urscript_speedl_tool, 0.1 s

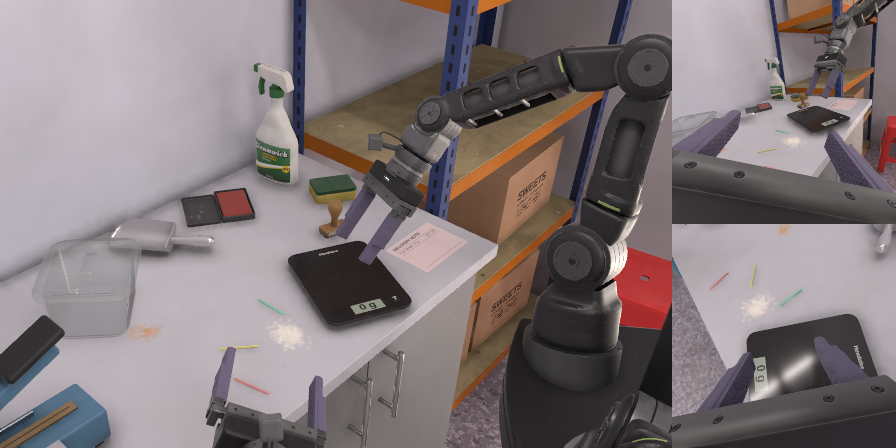R 65 744 1066, -51 81 -28, -45 3 89, 78. L -55 689 685, 0 7 100, 93 36 -3, 110. Camera 861, 2 55 83, 100 -4 0

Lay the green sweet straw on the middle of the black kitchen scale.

speedl(in_tool([0.116, 0.063, 0.153, 0.35, 0.29, -0.53]), a=5) # right
rq_move(74) # right
speedl(in_tool([0.000, 0.000, 0.000, 0.00, 0.00, 0.00]), a=5) # left
rq_move(0) # left
